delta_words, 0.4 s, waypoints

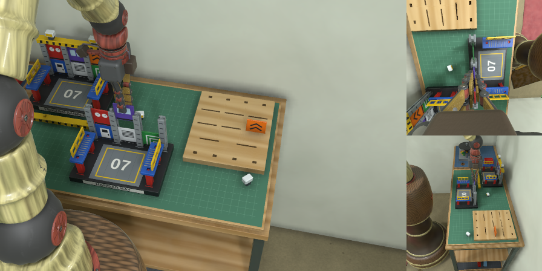R -204 907 870, 0 100 -1, -20 -1 -98, 3. Base. Camera 1094, 0 76 65, 100 -1 0

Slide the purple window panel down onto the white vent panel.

R down 36 tipaway 1 close 3 B501500500
